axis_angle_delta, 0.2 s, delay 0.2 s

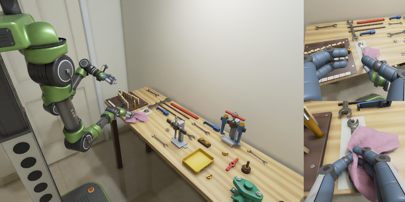R 564 74 880, 83 -1 -56, -1 -100 0, 0, tips 0 -3 146, 12 5 147, -12 4 146. L 517 190 1118, 78 -25 -57, -31 -95 0, 24, tips 0 21 129, 12 -20 130, -12 -20 130. Base. Camera -20 -980 1679, 51 70 -50, 80 -60 -2

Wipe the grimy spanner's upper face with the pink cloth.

right position: -4.6 -0.2 2.4; rotation: -0.15 0.98 -0.12 0.5; thumb: 0.0 3.3 -2.4; index: 0.0 -2.8 -1.7; middle: 0.0 -2.4 -1.4
left position: 0.0 0.0 0.0; gripper: 2.4; thumb: 0.0 0.0 0.0; index: 0.0 0.0 0.0; middle: 0.0 0.0 0.0
base: 0.0 0.0 0.0
